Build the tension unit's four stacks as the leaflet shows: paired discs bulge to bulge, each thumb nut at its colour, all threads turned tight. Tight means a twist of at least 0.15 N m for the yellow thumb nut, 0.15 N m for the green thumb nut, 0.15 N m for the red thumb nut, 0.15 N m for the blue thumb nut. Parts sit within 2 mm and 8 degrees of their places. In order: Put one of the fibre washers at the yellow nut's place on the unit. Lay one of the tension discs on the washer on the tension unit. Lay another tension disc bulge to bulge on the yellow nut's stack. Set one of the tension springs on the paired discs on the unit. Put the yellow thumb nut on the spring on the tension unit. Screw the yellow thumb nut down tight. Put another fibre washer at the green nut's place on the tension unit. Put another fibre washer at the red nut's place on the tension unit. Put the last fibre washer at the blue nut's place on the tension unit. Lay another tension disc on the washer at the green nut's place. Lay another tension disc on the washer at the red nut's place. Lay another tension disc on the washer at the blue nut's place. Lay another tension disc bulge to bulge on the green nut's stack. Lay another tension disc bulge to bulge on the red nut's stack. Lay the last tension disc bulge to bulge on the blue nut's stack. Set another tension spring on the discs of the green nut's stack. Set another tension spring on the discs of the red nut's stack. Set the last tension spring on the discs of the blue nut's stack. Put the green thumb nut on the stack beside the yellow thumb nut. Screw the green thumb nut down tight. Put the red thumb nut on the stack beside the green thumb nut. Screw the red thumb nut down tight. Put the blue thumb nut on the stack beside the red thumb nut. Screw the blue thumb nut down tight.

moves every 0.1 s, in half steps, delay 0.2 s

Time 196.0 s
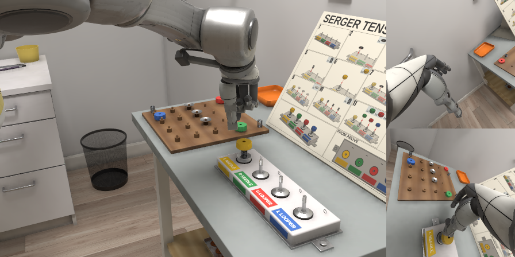C524 R519578435502600499529500596020t516526622i517576623m507547581r490544571e465498342 L477532562500600500403500476104t509510633i525388635m506387635r489387631e391528600

R459524608502514502500
R464522592502512500500
R471522575502510500500
R480520553
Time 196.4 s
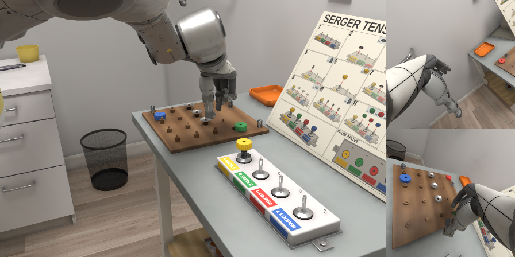C524 R510582459500600499538501592020t516526622i517576623m507547581r490544571e474498358 L477532562500600500403500476104t509510633i525388635m506387635r489387631e391528600

R489522531502504500500e519528527
R495518512e511518514
hold
R500502498
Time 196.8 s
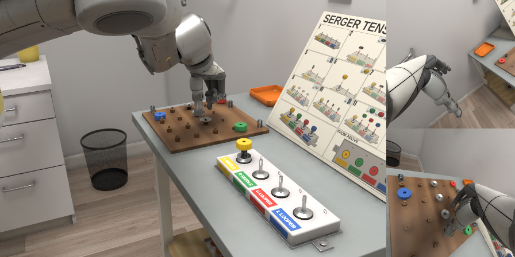C524 R506587471500600499543500590020t516526622i517576623m507547581r490544571e480505367 L477532563500600500403500476104t509510633i525388635m506387635r489387631e391528600

hold
hold
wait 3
R498500496
R498500494
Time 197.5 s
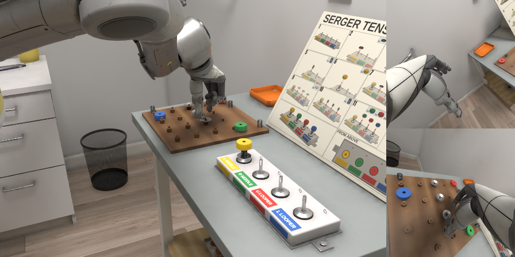C524 R506588472500600500543500590020t516526622i517576623m507547581r490544571e480506367 L477531562500600500403500476104t509510633i525388635m506387635r489387631e390528600

hold
hold
hold
R500508500
R500516500
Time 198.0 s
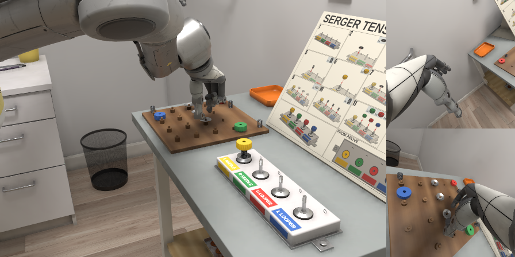C524 R506589471500600500543500590020t516526622i517576623m507547581r490544571e480506366 L477531562500600500403500476104t509510633i525388635m506387635r489387631e390528600

R500518500
R500514498
hold
hold
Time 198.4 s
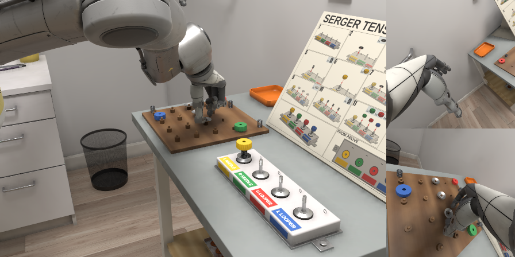C524 R506592472500600500543500590020t516526622i517576623m507547581r490544571e481508367 L477532562500600500403500476104t509510633i525388635m506387635r489387631e390528600

hold
Rt500503500i500497500
R498500500t501505500i501495500
Rt501505500
Rt501505500i501495500
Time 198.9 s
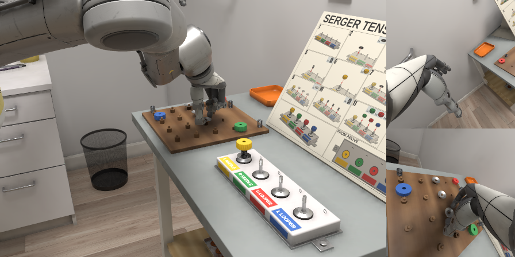C524 R506592472500600500543500590017t516527622i517574624m507547581r490544571e481509367 L477531562500600500403500476104t509510633i525388635m506387635r489387631e390528600

R498498498t501505500i500495500
Rt500501500i500499500
Rt500503499i500497498m500500498r500500498
Rt500504499i501496498m500500496r500500497
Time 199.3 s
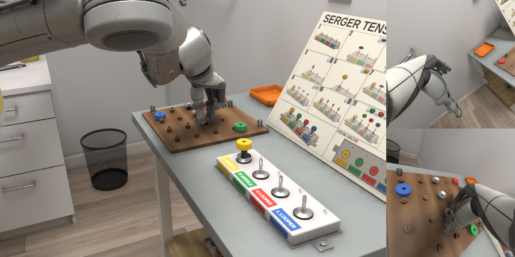C524 R506592472500600500543500590011t517532622i518570624m507547581r490544571e481509367 L477531562500600500403500476104t509510633i525388635m506387635r489387631e390528600

Rt500505498i501495498r500500497
Rt500505499m500500497r500500497
R498498498t500504499m500500497r500500497
R498492498t500504499m500500497r500500497
R498486498t500504499m500500497r500500497
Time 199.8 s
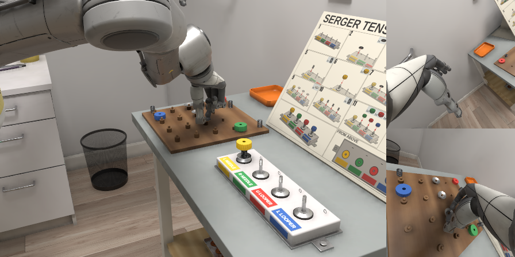C524 R506592472500600500543500590009t517533622i518568623m507547577r490544568e481509367 L477531562500600500403500476104t509510633i525388635m506387635r489387631e390528600

R498476496t500504499i500496499m500500497r500501497
R500472492
R507468476t500504499m500500497
R514468455t500504499r499501499
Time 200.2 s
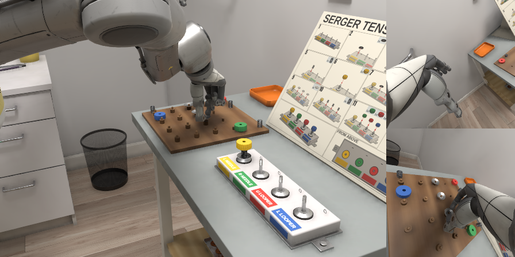C524 R506590472500600500543500590008t517534622i518569623m507548573r490544564e481507367 L477532562500600500403500476104t509510633i525388635m506387635r489387631e390528600

R523468429e470462453
R528472409e463464442
R535474390500502500500e455466434
R539476380
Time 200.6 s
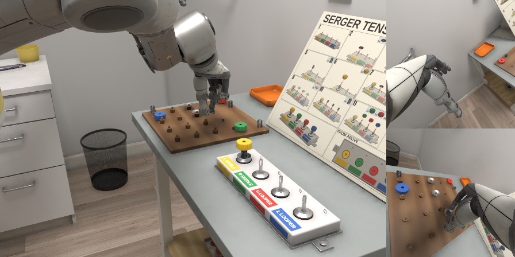C524 R509584464500600500543500590008t517534622i518569623m507548570r489545562e476501360 L477532563500600500403500476104t509510633i525388635m506387635r489387631e390528600

R541478376
R542482374
R542488374
R541494378
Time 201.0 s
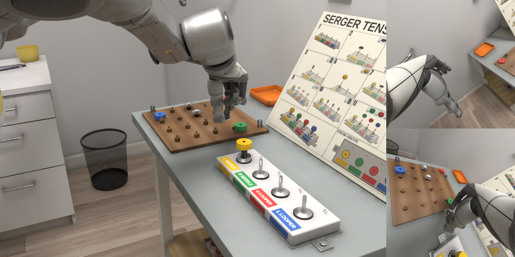C524 R517579440501600501544499590008t517534622i518569623m507548570r489546562e466496345 L477531562500600500403500476104t509510633i525388635m506387635r489387631e390528600

R535498390e472518457
R530500405e479514469
R523502425e487512481
R518508443
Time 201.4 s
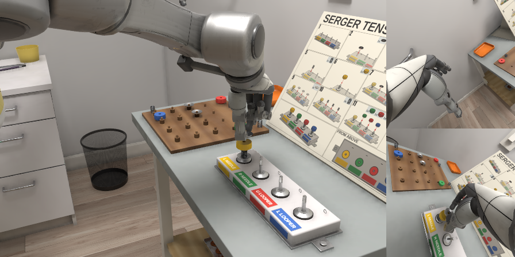C524 R525578416500600501544499590008t517534622i518569623m507548570r489546562e457499332 L477531562500600500403500476104t509510633i525388635m506387635r489387631e390528600

R511512469
R503516488
R498512498
R498504500
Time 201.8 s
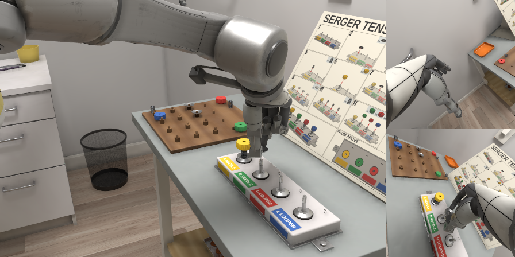C524 R529579404500600501544499590008t517534622i518569623m507548570r489546562e455502328 L477531562500600500403500476104t509510633i525388635m506387635r489387631e390528600

hold
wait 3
R496498502
hold
hold
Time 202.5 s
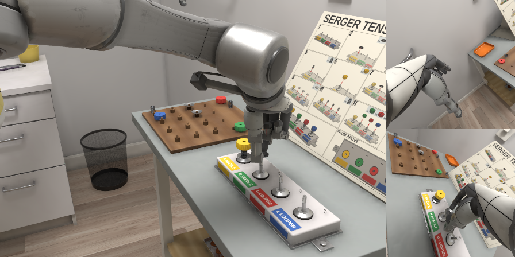C524 R530581403500600500544500590008t517534622i518569623m507548570r489546562e455502328 L477531562500600500403500476104t509510633i525388635m506387635r489387631e391528600

hold
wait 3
R498500498497500488500
R498502498495500478500
hold
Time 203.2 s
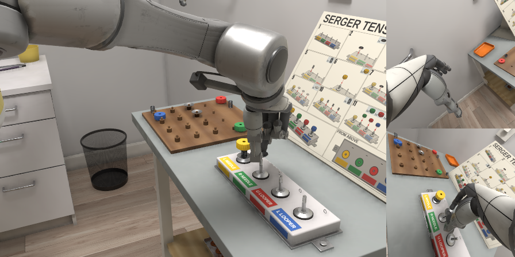C524 R529581404500600500544500590008t517534622i518569623m507548570r489546562e455502329 L477531562500600500403500476104t509510633i525388635m506387635r489387631e391528600

R496502500
R498504500500500498500
R498506500
R498506500
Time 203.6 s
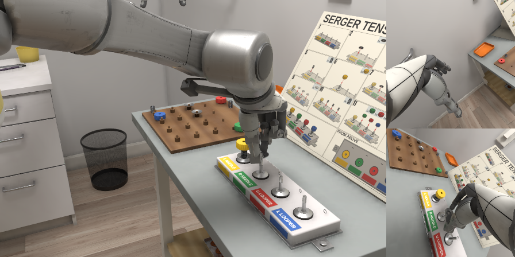C524 R530582403510599498544498590008t517534622i518569623m507548570r489546562e453501327 L477531562500600500403500476104t509510633i525388635m506387635r489387631e391528600

R496508500
R496510500
R496510500
R498508500
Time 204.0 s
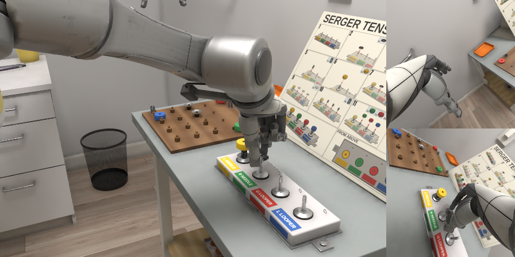C524 R530583403510599498544497590008t517534622i518569623m507548570r489546562e453502327 L477531562500600500403500476104t509510633i525388635m506387635r489387631e391528600

R498508500
R498508500
R498506500
R498506500
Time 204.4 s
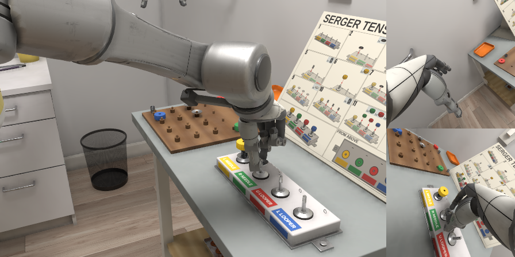C524 R530586403510599498544497590008t517534622i518568623m507548570r489546562e454503327 L477531562500600500403500476104t509510633i525388635m506387635r489387631e391528600

R498508498
R498510498
R498512500
hold
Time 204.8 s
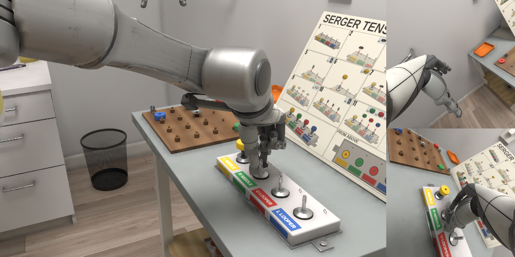C524 R530587403510599498544497590008t517534622i518568623m507548570r489546562e454503327 L477531562500600500403500476104t509510633i525388635m506387635r489387631e391528600

hold
hold
Rt500503499m500500501
Rt500499500i500501500m500500504r501499504
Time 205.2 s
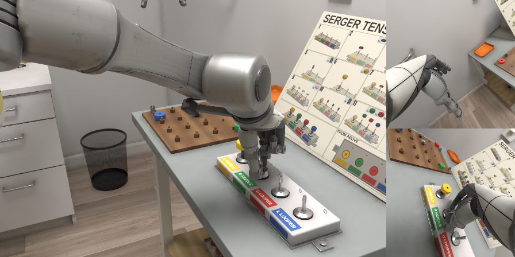C524 R530589403510599498544498590008t517534622i518568623m507548570r489546562e455504327 L477531562500600500403500476104t509510633i525388635m506387635r489387631e391528600

Rt499494500i499506500m500499508r501498507
Rt499492500i499507500m500499508r500498508
Rm500500506
hold
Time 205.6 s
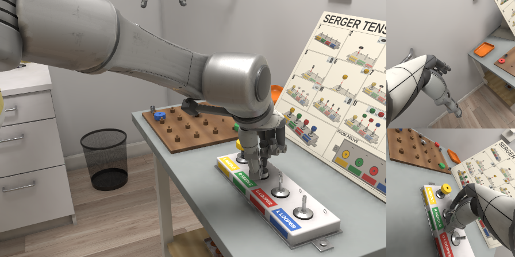C524 R530589403510599498544497590013t516530622i518572623m507547576r489544568e455504327 L477531562500600500403500476104t509510633i525388635m506387635r489387631e391528600

Rr500500501
hold
R498488500
R498474500e498488504
R498460500e494482502
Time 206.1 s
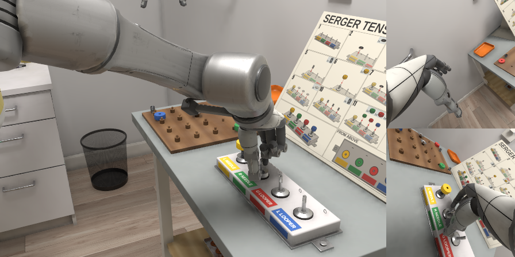C524 R530589403510599498544497590019t516526622i517575623m507547580r489543571e455504327 L477531562500600500403500476104t509510633i525388635m506387635r489387631e391528600

R496450500
R493450514
R486460539500498502500
R475476567500496504500
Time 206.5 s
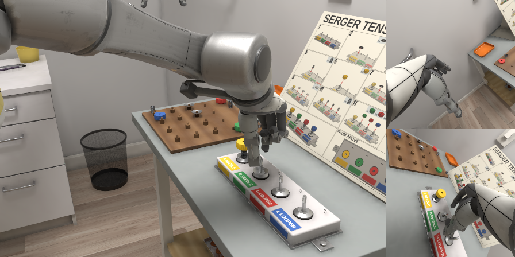C524 R530581404511599498544497590019t516526622i517575623m507547580r489543571e453501327 L477531562500600500403500476104t509510633i525388635m506387635r489387631e391528600

R468492590500496504500e534484543
R463500604500496504500e542484552
R459504612500496504500e547488560
R457506616502496504500e549494564
